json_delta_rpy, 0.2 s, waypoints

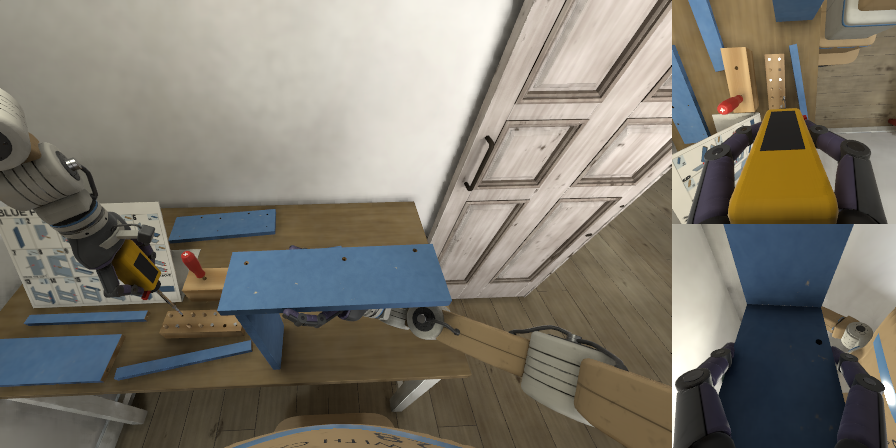R 331 61 344, 0 84 54, -100 -1 0, 103, tips 0 -61 146, 0 58 147. L 370 349 308, 0 -3 -100, -100 0 0, 35, tips 0 26 145, 0 -25 146. Base. Camera 95 0 754, 66 -2 -75, -4 -100 0

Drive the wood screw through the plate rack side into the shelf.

{"right": {"position": {"x": -0.2, "y": 0.5, "z": 2.1}, "rotation": {"roll": 0.1, "pitch": 0.0, "yaw": 0.0}, "grip": 0.70, "thumb": {"thumb_x": 0.0, "thumb_y": 46.2, "thumb_z": -4.2}, "index": {"index_x": 0.0, "index_y": -66.1, "index_z": -16.8}}, "left": {"position": {"x": 0.1, "y": -0.5, "z": 1.1}, "rotation": {"roll": 0.7, "pitch": -0.2, "yaw": 0.0}, "grip": 0.16, "thumb": {"thumb_x": 0.0, "thumb_y": -37.1, "thumb_z": -18.1}, "index": {"index_x": 0.0, "index_y": 51.0, "index_z": -34.0}}, "base": {"forward": -0.3, "left": -0.3, "turn_left": 0.0}}
